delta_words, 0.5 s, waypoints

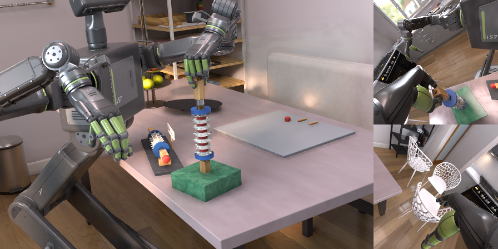R -199 338 949, 0 100 1, 76 1 -65, 96, tips 15 -12 123, 21 106 124, 4 106 125, -13 107 122, -28 104 102. L 11 281 1274, -2 100 0, 74 1 67, 10, tips 16 -29 124, 16 -63 125, 7 -45 62, -10 -43 56, -22 -41 51. Base. Camera 604, -2 30 95, 100 8 0

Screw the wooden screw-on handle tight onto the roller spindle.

R up 1 away 1 tipaway 0 L right 1 away 1 ccw 27 open 12t500510500i500490500m500501503r500501502l501501501
